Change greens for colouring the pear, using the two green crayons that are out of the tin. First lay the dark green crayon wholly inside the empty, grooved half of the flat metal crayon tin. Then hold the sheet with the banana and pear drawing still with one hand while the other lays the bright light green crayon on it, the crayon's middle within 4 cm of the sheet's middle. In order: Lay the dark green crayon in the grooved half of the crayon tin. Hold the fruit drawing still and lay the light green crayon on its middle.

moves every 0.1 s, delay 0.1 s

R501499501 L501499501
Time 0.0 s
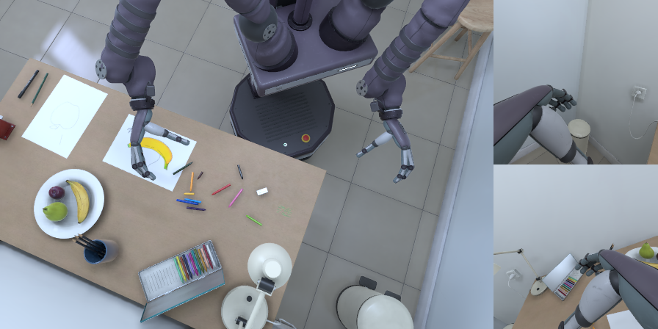C576 R445701303562554444432502427114t515476637i521609641m504609641r487610636l472611618e473605391 L602727305465566434430528566114t515524637i521391641m504391641r487390636l472389618e613614384

Rm500498500
Ri498500500m500476498r500488501l500497502
Ri496500500m501443479r501451491l498472508
Ri495500500m502435452r502429464l501433494
Ri496500500m502457447r504442438l505426459
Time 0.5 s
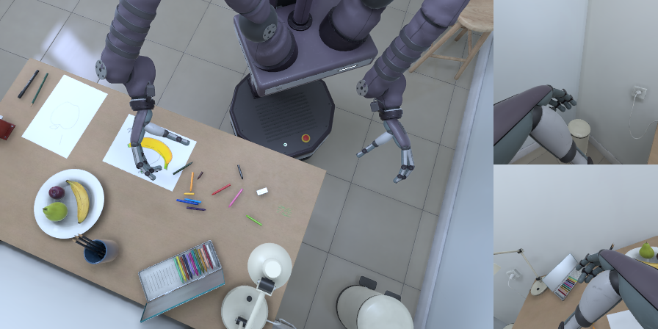C576 R445701303562554444432502427096t515476637i518609641m505564628r488574632l471591625e473605391 L602727304465567434430528566114t515524637i521391641m504391641r487390636l472389618e613614384

Rm502484465r502473452l506456439
hold
Rm500499495r501499492l501503483
Rt500501500i500499500r500501494l501501495
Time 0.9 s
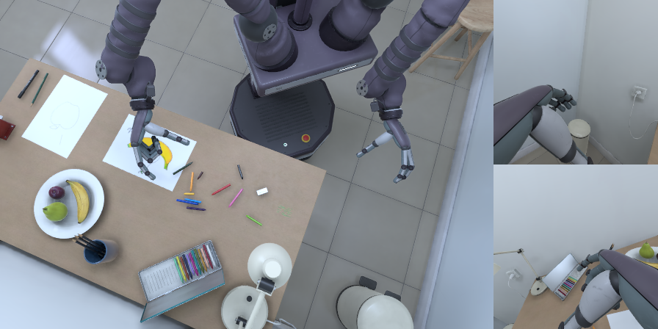C576 R445701303562554444432502427082t515475637i515609641m507535582r491531576l476531566e473605391 L602727304465567434430528566114t515524637i521391641m504391641r487390636l472389618e613614384

R500500502499498501500t500511502i500488500
R499503501499496501500t500514502i500488500
R496508501498492502500t500515502i500488500
R494513500497488503500i500488500
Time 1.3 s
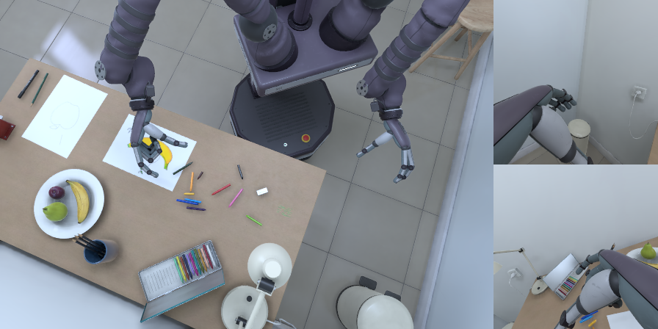C576 R445702303563554445433501425066t515486639i515598641m506535580r491532571l477531563e473606391 L602727305465567434430528566114t515524637i521391641m504391641r487390636l472389618e613614384

R493517499496483504500i500488499
R492520498496480505500i500488493
R491522498496478505500t500504498i500488486
R491523498496478505500t500508496i500488485
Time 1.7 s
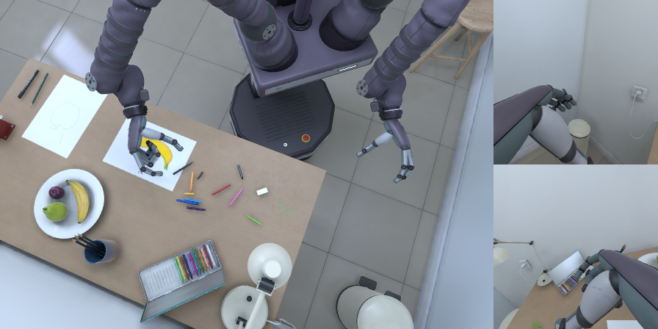C576 R442708303571556456451495413048t515494640i515579633m506535580r491532571l477531563e463613382 L602727304465567434430528566114t515524637i521391641m504391641r487390636l472389618e613614384

R491524499496478505500t500511490i500489490
R492525499497478505500t499511485i500489496
R492526499497477505500t499510486i500490499
R492526498498477505500t500511491i501495499
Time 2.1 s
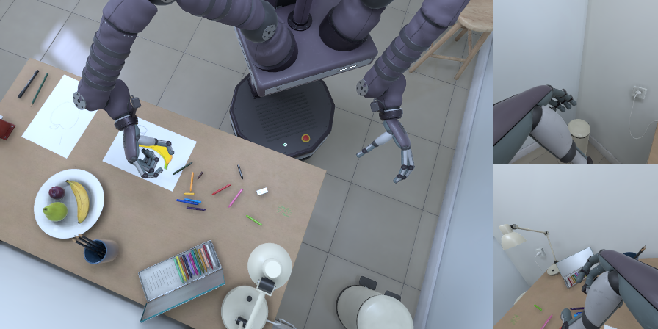C576 R440715303576558470470490405028t515508627i515566623m506535580r491532571l477531563e456620376 L602727304465567434430528566114t515524637i521391641m504391641r487390636l472389618e613614384

R492527497498477506500t501510497i501495500
R492527497499478507500t501512499i500496500
R492529498499478508500t500505500i500499500
R492530498500478508500t500503499i501493497m500500498r500500498l500501498
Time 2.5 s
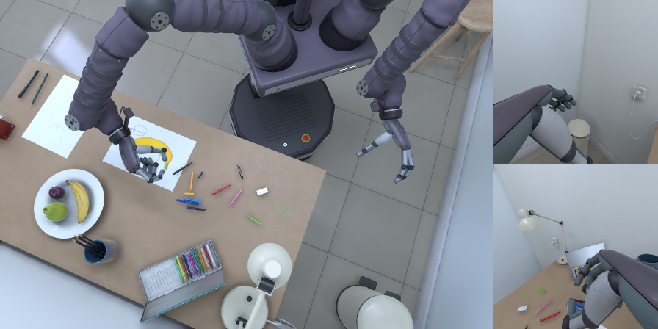C576 R437725303577563491498487401010t516522622i516560623m506535580r491532571l477531563e447633367 L602727304465567434430528566114t515524637i521391641m504391641r487390636l472389618e613614384

R492532499500478509500t500499500i500498500m500500501r500500499l501500500
R493533498501479510500t501502500m500500501
R493535499501480512500t500503500i500498500m500500501l500500501
R493536500501481514500t501511497i502489494m500500497r500500498l500501498
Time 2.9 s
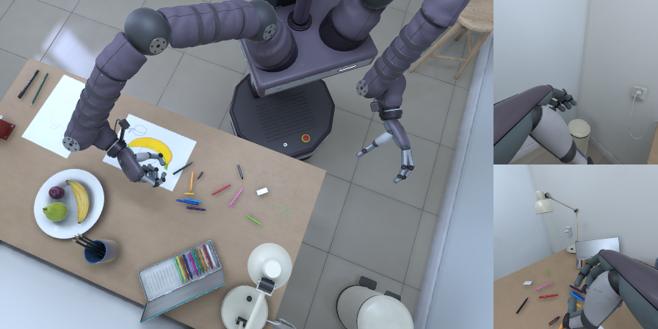C576 R434735303571570506520488403009t516523622i516559623m506535580r491532569l478531563e445642361 L602727304465567434430528566114t515524637i521391641m504391641r487390636l472389618e613614384

R494538500500482516500t500501500i500499500m500501500r500500501l499500500
R495540501499484517500t500499501i499504502m500501501l500500501
R496541502498485519500
R498542504498487520500m500500501
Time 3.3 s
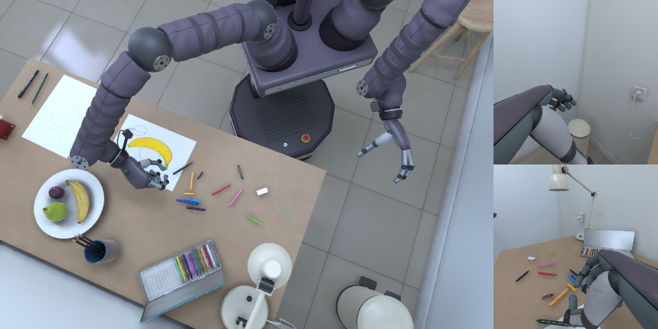C576 R432748304557580519540493408005t516526622i516557623m507535579r491532570l478532563e444649355 L602727304465567434430528566114t515524637i521391641m504391641r487390636l472389618e613614384

R500540505497488519500
R503538507496490518500
R505531507495492515500
R506523508496494512500
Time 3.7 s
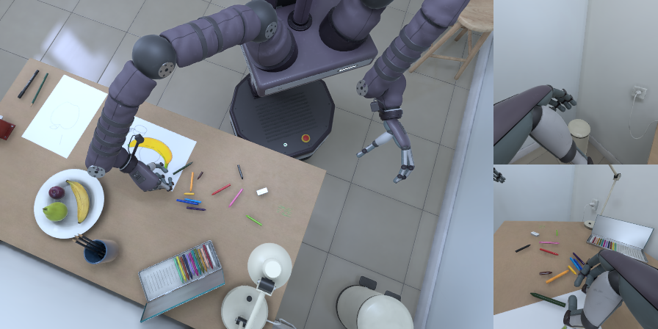C576 R430762305537590522552500414006t516526622i516559623m507535580r491532570l478532563e446651351 L602727304465567434430528566114t515524637i521391641m504391641r487390636l472389618e613614384

R506514506497496508500
hold
hold
hold
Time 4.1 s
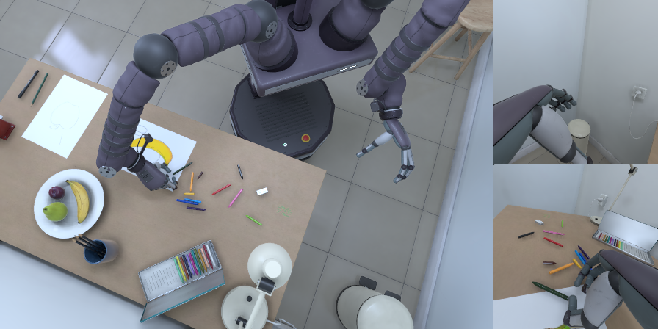C576 R432767306528594520555502417006t516526622i516559623m507535580r491532570l478532563e448649351 L602727304465567434430528566114t515524637i521391641m504391641r487390636l472389618e613614384

hold
hold
hold
R501498502
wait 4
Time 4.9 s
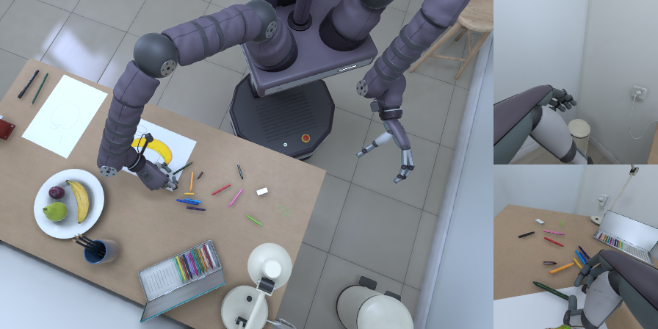C576 R432767307528594520555502417006t516526622i516559623m507535580r491532570l478532563e448649351 L602727304465567434430528566114t515524637i521391641m504391641r487390636l472389618e613614384

R504500504
R509502508
R514505512
R516508513499501501500
R514511512
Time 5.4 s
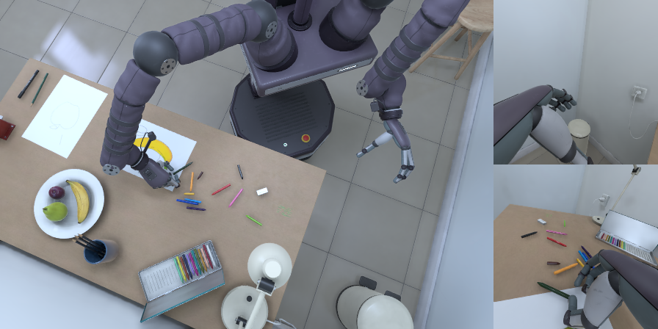C576 R435768309528594520555502417006t516526622i516559623m507535580r491532570l478532563e448647352 L602727304465567434430528566114t515524637i521391641m504391641r487390636l472389618e613614384

R510513509
R506512505
R503509503
hold
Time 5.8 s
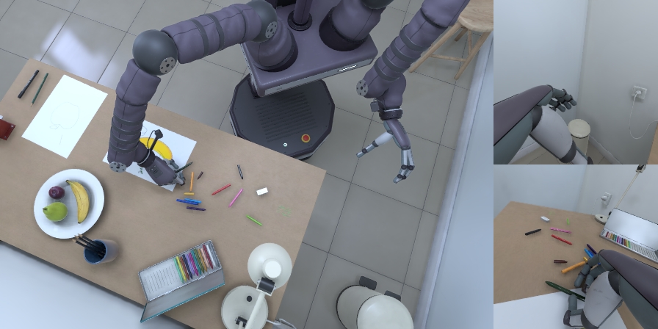C576 R437772311527594520555502416006t516526622i516559623m507535580r491532570l478532563e448648352 L602727304465567434430528566114t515524637i521391641m504391641r487390636l472389618e613614384

R500502501500500500500
R500500501
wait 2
Rt501505500i501495500
hold
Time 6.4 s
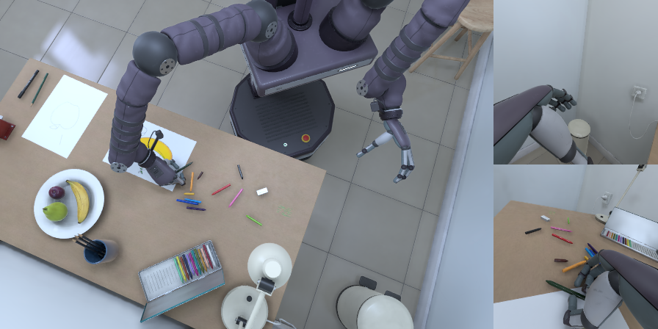C576 R437773311527594520555502416006t516526622i516559623m507535580r491532570l478532563e447649352 L602727305465567434430528566114t515524637i521391641m504391641r487390636l472389618e613614384

Ri500495500
Rt500502500i500495500
Ri501495500
Rt500501500i501495500
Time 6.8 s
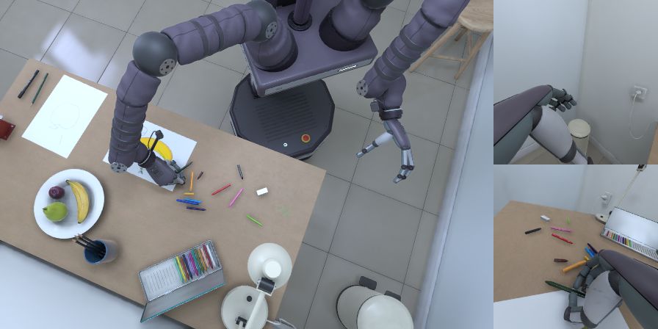C576 R437773311527594520555501416000t517531622i517553623m507535580r491532570l478532563e447649352 L602727304465567434430528566114t515524637i521391641m504391641r487390636l472389618e613614384

Rt500502500i500495500
Rt500500499i500499499l500500499
Rt500503499i501497498m500500497r500500497l500500497
Ri501496498m500500496r500500496
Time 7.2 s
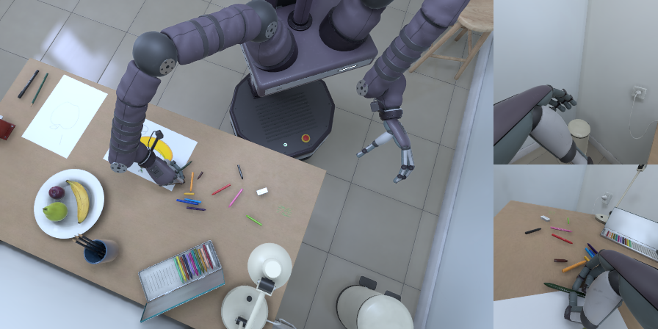C576 R437773311527594520555502416000t517531622i517550623m507535580r491532570l478532562e447649352 L602727304465567434430528566114t515524637i521391641m504391641r487390636l472389618e613614384

R501497501m500500496l500500497
R501494501m500500496r500501496l500501497
R501491501m500500496l500501497
R501487501i500498499r500501497
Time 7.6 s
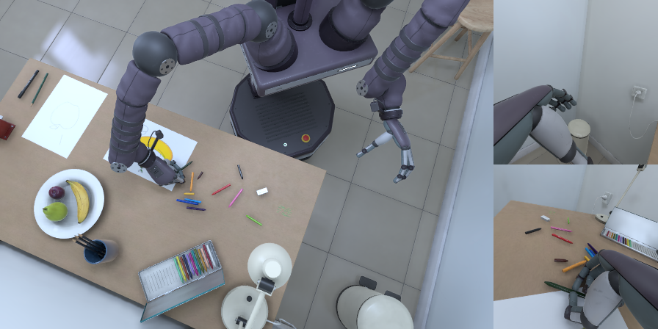C576 R437773311527594520555502416000t517531622i518549623m507535575r491533566l478532559e447648352 L602727304465567434430528566114t515524637i521391641m504391641r487390636l472389618e613614384

R501485501
R501482501
R501484501
hold
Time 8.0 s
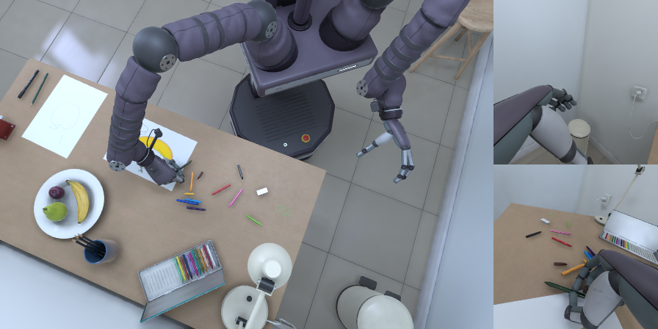C576 R437768311527594520555502416000t517531622i517549623m507535572r491534563l478533557e449644353 L602727304465567434430528566114t515524637i521391641m504391641r487390636l472389618e613614384

R500494501
hold
hold
hold
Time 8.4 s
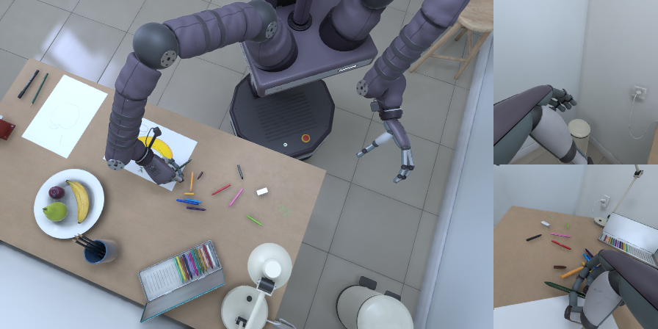C576 R437766311527594520555502416000t517531622i517549623m507535572r491534563l478533557e449644353 L602727304465567434430528566114t515524637i521391641m504391641r487390636l472389618e613614384

hold
R500494499502502499500
R499490495504505499500
R498485486508509498500
R497483477510513497500
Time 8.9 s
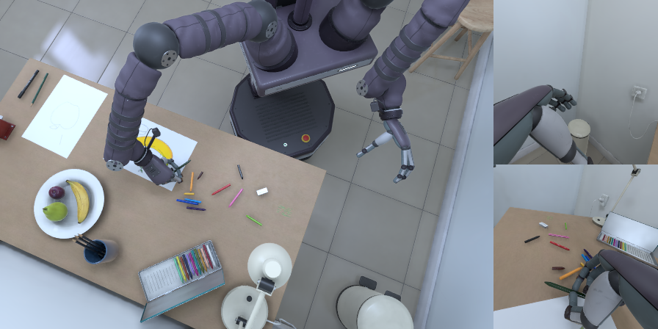C576 R437764310529593522551504414000t517531622i517549623m507535572r491534563l478533557e450643353 L602727305465567434430528566114t515524637i521391641m504391641r487390636l472389618e613614384

R495484468512516495500
R494485462513518493500
R492488458514520492500
R492489456513521492500
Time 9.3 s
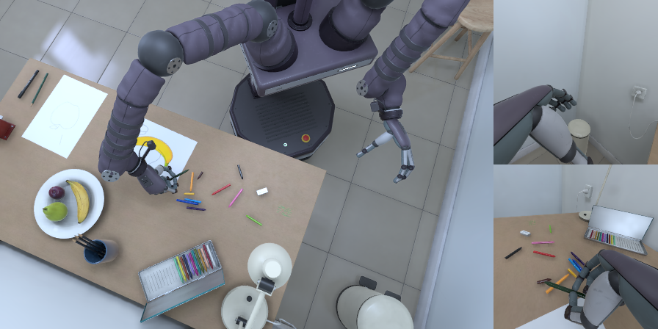C576 R436759301538588528538513408000t517531622i517549623m507535572r491534563l478533557e452645350 L602727304465567434430528566114t515524637i521391641m504391641r487390636l472389618e613614384

R492491454512522492500
R492492453510523492500
R492494453508523492500
R492494453506524493500
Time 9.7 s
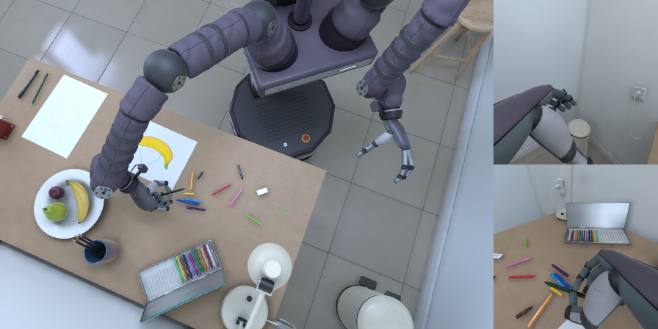C576 R434757286552580528517523404000t517531622i517549623m507535572r491534563l478533557e453653344 L602727304465567434430528566114t515524637i521391641m504391641r487390636l472389618e613614384

R492495453504525494500
R492495453502526495500
R493497454501526497500
R493497455500526499500
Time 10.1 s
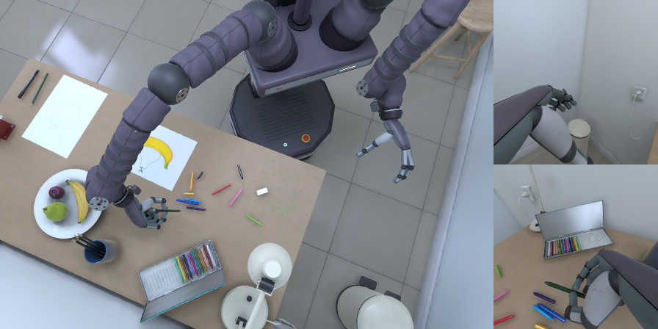C576 R431755268565575515489528405000t517531622i517549623m507535572r491534563l478533557e453663339 L602727304465567434430528566114t515524637i521391641m504391641r487390636l472389618e613614385

R494498456499526502500
R494498457498526504500i501497499
R496499458497526506500i501496498m500501499l500501499
R496500460497526507500t500504499r500501499
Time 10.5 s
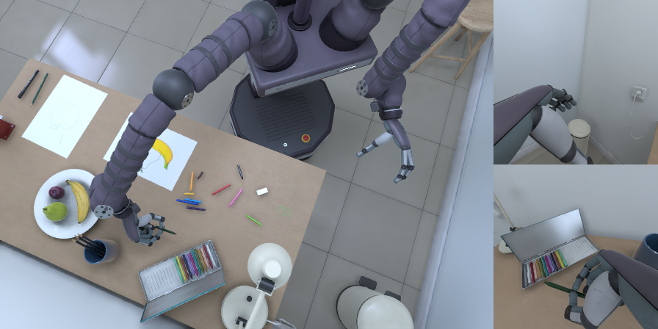C576 R429755253564577496463526411000t517531622i518549623m507535572r491534563l478533557e457663336 L602727304465567434430528566114t515524637i521391641m504391641r487390636l472389618e613614385

R497500462498525509500m500501499
R497501463499525510500m500500499l500500499
R498502464500524511500
R499503465500524512500
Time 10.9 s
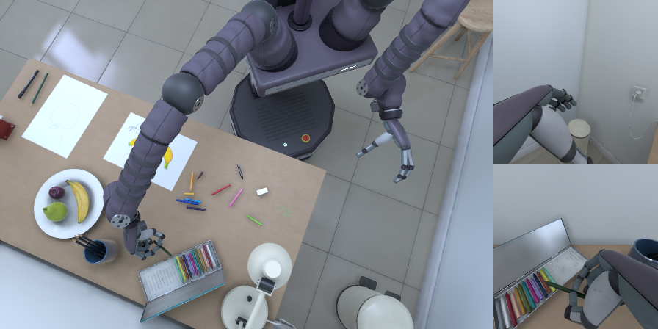C576 R428756242555581481441522422000t517531622i518549623m507536570r491535562l478534556e462661333 L602727304465567434430528566114t515524637i521391641m504391641r487390636l472389618e613614385

R499505466501524513500
R499506466501523514500
R500508467502523514500
R500509467502522514500
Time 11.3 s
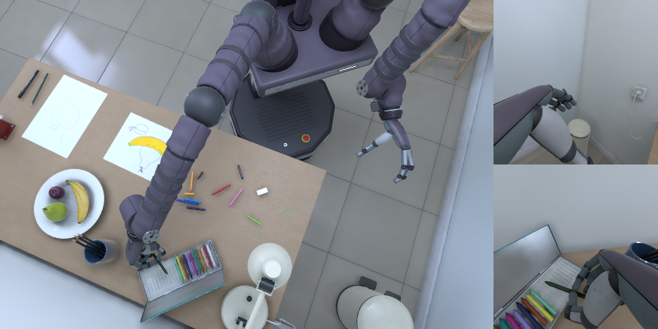C576 R426759230538588470421514441000t517531622i518549623m507536570r491535562l478534555e475663326 L602727304465567434430528566114t515524637i521391641m504391641r487390636l472389618e613614385

R502511471503521513500
R503512476503518512500
R504513483503515510500
R505512490502511508500
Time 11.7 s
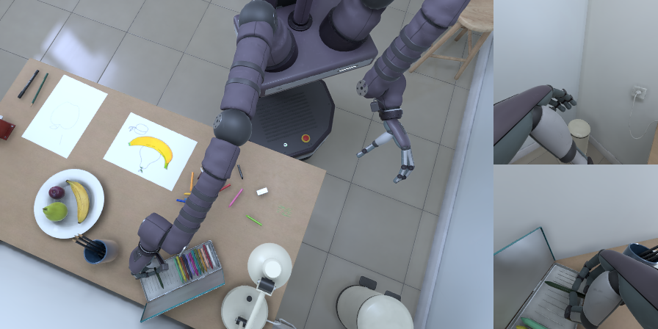C576 R424764221517593468408504461000t517531622i518549623m507536570r491535562l478534555e493682317 L602727304465567434430528566114t515524637i521391641m504391641r487390636l472389618e613614385

R504508495501507505500
Rt500503498
Ri500497499m500500501l500500501
Rt500503499r500500501
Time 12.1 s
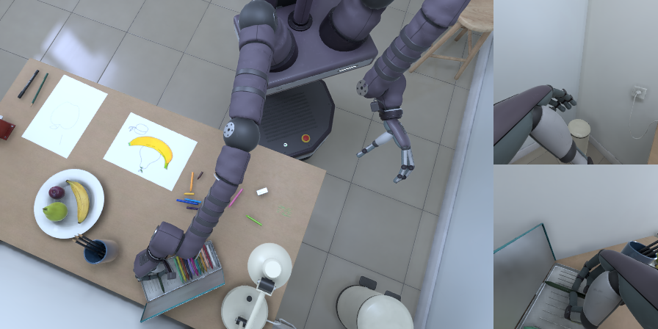C576 R425766219512594468406500467000t517531622i518549623m507536570r491535562l478534555e496688317 L603727305465567434430528566114t515524637i521391641m504391641r487390636l472389618e613614385

hold
Rm500500501r500499501
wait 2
R499498503
hold
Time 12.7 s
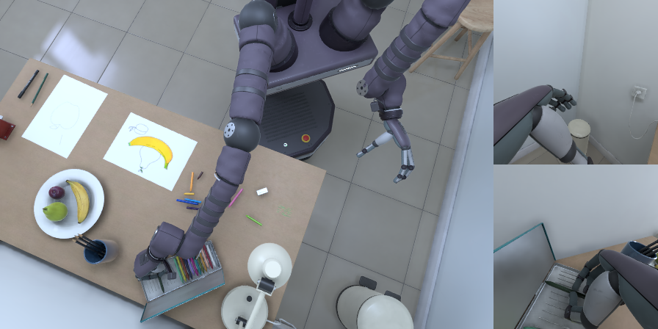C576 R425766219511594468406500467000t517531622i517549623m507536571r491534563l478534556e497688317 L603727305465567434430528566114t515524637i521391641m504391641r487390636l472389618e613614385

hold
hold
hold
R500503501
R499507500
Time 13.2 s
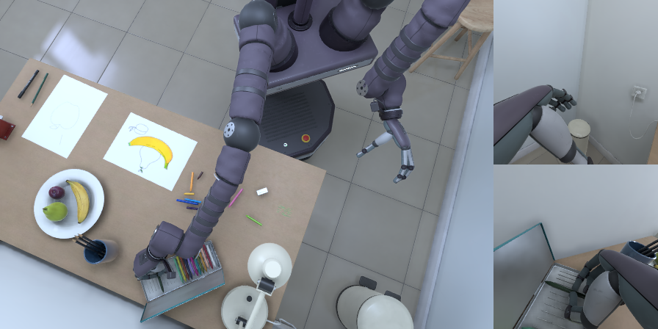C576 R425766220511594468406500467000t517531622i517549623m507536571r491534563l478534556e497688317 L602727304465567434430528566114t515524637i521391641m504391641r487390636l472389618e613614385

R499510500
R499510500
R500508500
R500506501
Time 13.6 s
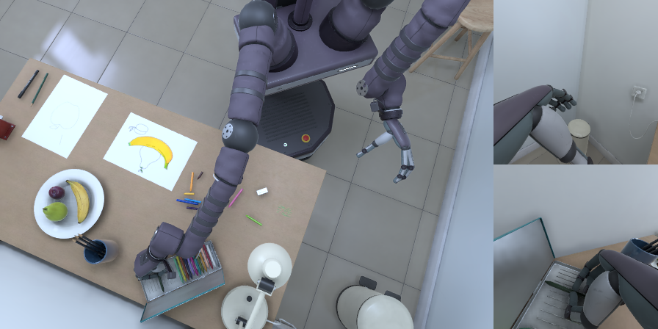C576 R424770219511594468406500467000t517531622i517549623m507536571r491534563l478534556e495691317 L602727304465567434430528566114t515524637i521391641m504391641r487390636l472389618e613614385

hold
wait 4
R501499501
R502498501
hold
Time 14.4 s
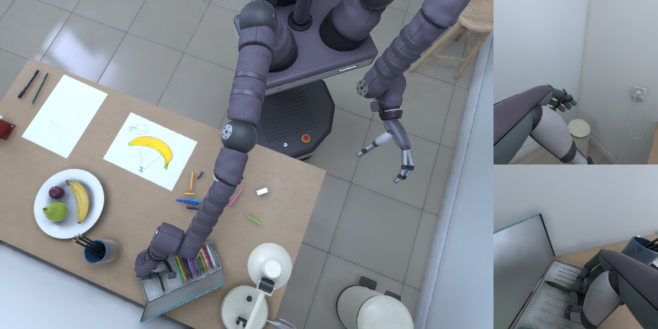C576 R424771219511594468406500467000t517531622i517549623m507536571r491534563l478534556e495693317 L602727304465567434430528566114t515524637i521391641m504391641r487390636l472389618e613614385

hold
hold
hold
R500499501t500501500i501498499
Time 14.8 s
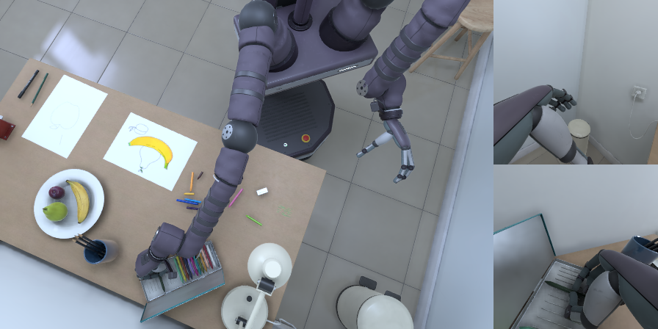C576 R424771219511594468406500467000t517531622i517549623m507536571r491534563l478534556e495692317 L602727304465567434430528566114t515524637i521391641m504391641r487390636l472389618e613614385

Rt501500500i500499500
R500500501t500498500i500502500
R501499501t499496500i499505500
R501496502t498492499i498510499m500500502r500499502l500499502
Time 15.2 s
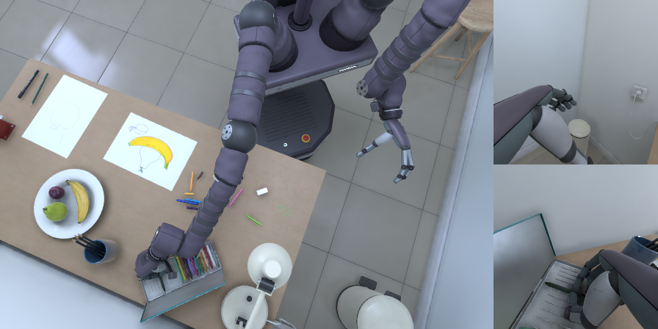C576 R424771219511594468406500467000t517529622i517551624m507536572r491534563l478534556e495693317 L602727304465567434430528566114t515524637i521391641m504391641r487390636l472389618e613614385

R501493502t499495499i499508499m500499504r500499504l500499504
R501489501t500499500m500498505r500499505l500499505
R501485501t500501500m500499505r500500504l500499504
R501482501m500500504r500500503
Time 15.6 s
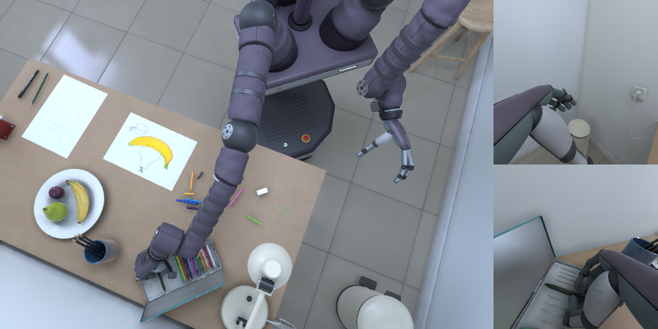C576 R424770219511594468406500467007t516525622i516559623m507534576r491532568l478532561e495691317 L602727304465567434430528566114t515524637i521391641m504391641r487390636l472389618e613614385

R501479502 L500500502
R505478505497499501500i500499500 L495501502500502500500
R510479510494497500500 L488502503500504500500
R519482519489495500500 L479503503501507500500
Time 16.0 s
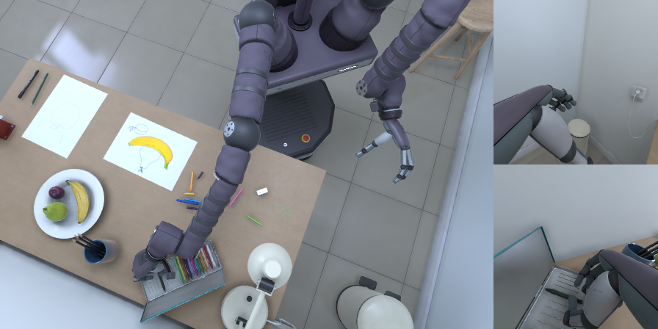C576 R425763220511593465406499466006t516525621i516559623m507535579r491532570l478532562e498684317 L601727305464567435431528567114t515524637i521391641m504391641r487390636l472389618e613614384

R528485528486493499500 L471504504501509501500
R535490534485493499500 L467505504501510501500
R538494536486493499500 L466506504501511501500
R540496534486493499500 L466506504501511500500
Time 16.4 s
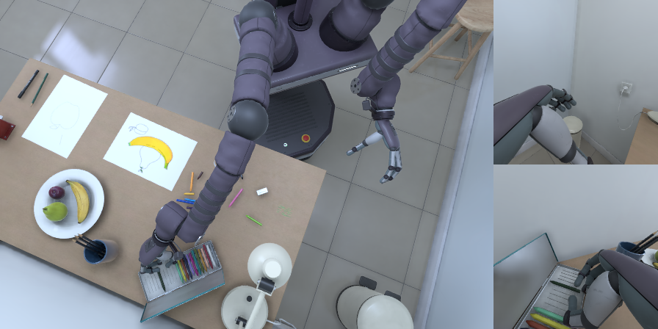C576 R432759227515587454408495461006t516525621i516559623m507535579r491532570l478532562e501666318 L593729306458567439437527573114t515524637i521391641m504391641r487390636l472389618e611614383

R545496536486491498500 L462507504502512500500
R553494539485489497500 L456508504502514500500
R561493541486486496500 L450509505502516501500
R564494541489485496500 L448510505502517501500
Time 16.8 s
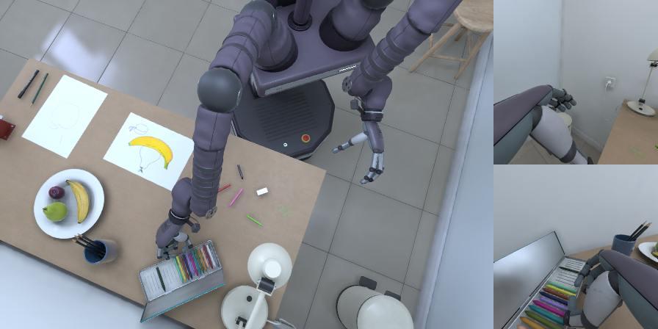C576 R446759238520580443412490454006t516525621i516559623m507535579r491532570l478532562e485647328 L580731307450568446447526581114t515524637i521391641m504391641r487390636l472389618e608616381

R565497542493484496500 L447510505502517501500
R564500542498483497500 L447510505503517501500e482508490
R563502542502482498500 L446509505503517501500e482508490
R562503540507482500500 L446509505502517500500
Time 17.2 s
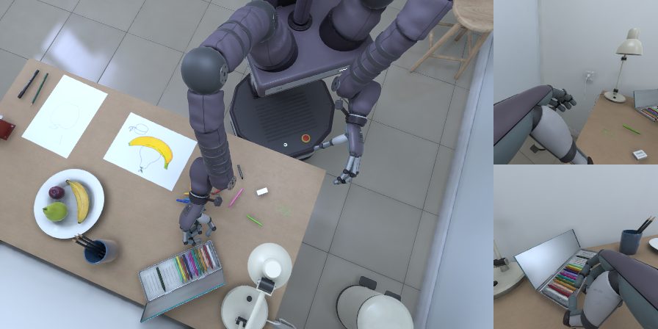C576 R467758251533575442420489441006t516525621i516559623m507535579r491532570l478532562e478639335 L562735309441569458463523590114t515524637i521391641m504391641r487390636l472389618e604618377

R562506538510481502500 L450509505502516500500
R563507535513481504500 L456508504502514500500
R558509530514482505500 L464506504502511501500
R553510523514483506500 L472504503501509501500
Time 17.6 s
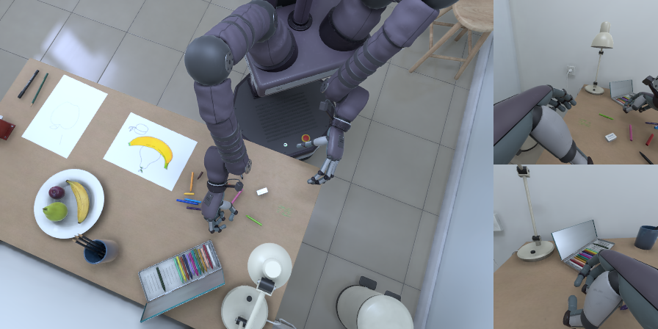C576 R487760263541581458434494425006t516525621i516559623m507535579r491532570l478532562e481634338 L546738310435570471479520596114t515524637i521391641m504391641r487390636l472389618e599621374

R542512515512486506500 L482503502
R532511508509489505500
R520508503 L497500501
hold
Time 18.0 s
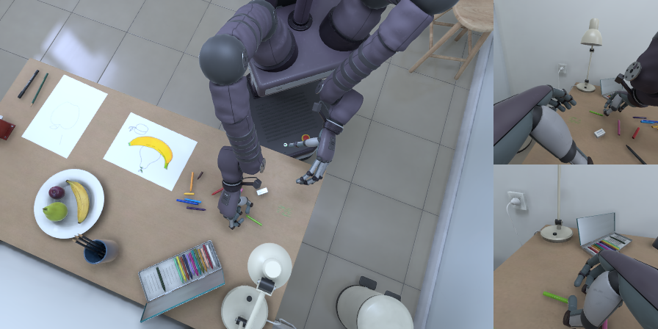C576 R500765268541588475447501415006t516525621i516559623m507535579r491532570l478532562e490632337 L540739311433570475485520597114t515524637i521391641m504391641r487390636l472389618e597623372

hold
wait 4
R501500500 L501498502
hold
L501498502
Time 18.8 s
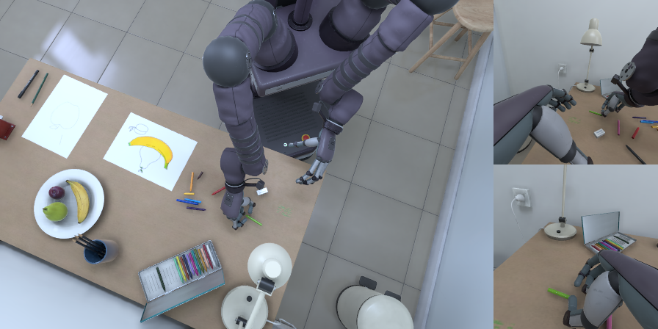C576 R501766268541588476447502415006t516525621i516559623m507535579r491532570l478532562e490632336 L540739311433570475485520597114t515524637i521391641m504391641r487390636l472389618e597622373

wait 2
Li500499500
Lt500505498i500494497m500497499r500499499
Lt500513493i500487492m500489494r500493496l500496498
Lt500520486i500486489m500484489r500489493l499492495
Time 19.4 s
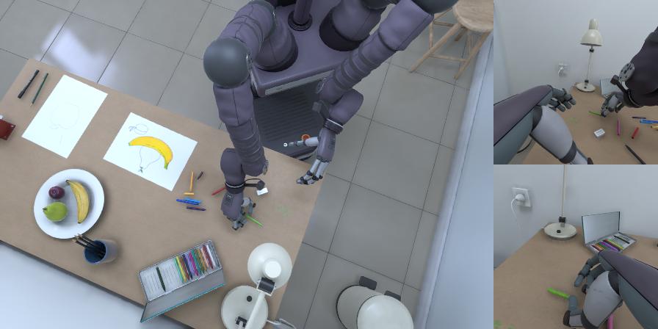C576 R501766268541588476447502415006t516525621i516559623m507535579r491532570l478532562e490632336 L540739311433570475485520597114t515530635i521384637m504386639r487388634l472388618e597622373

Lt500517487i500486489m500484488r500480486l498482487
Li500488491m500491492r500486489
Lt500504495i500492494m500492493l498486488
Li500496497r500495496
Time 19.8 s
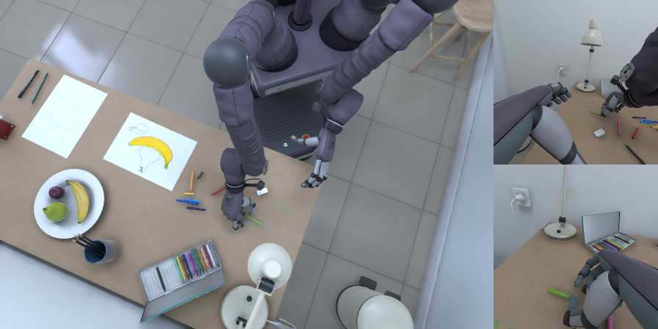C576 R501766268541588476447502415006t516525621i516559623m507535579r491532570l478532562e490632336 L540739311433570475485520597114t515547622i521369625m504371627r487370622l470373607e597622373

hold
R502499500e506501498
R505501498
R510505495
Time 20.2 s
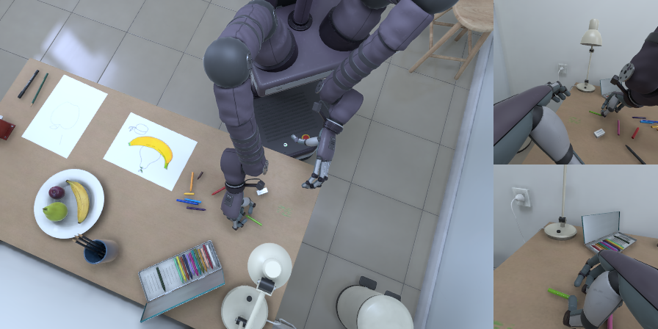C576 R502766268541588476447502415006t516525621i516559623m507535579r491532570l478532562e491633336 L540739311433570475485520597114t515548620i521367624m504367623r487366619l469366600e597622373

R514509492
R514512491
R512514494
R508513496500499500500
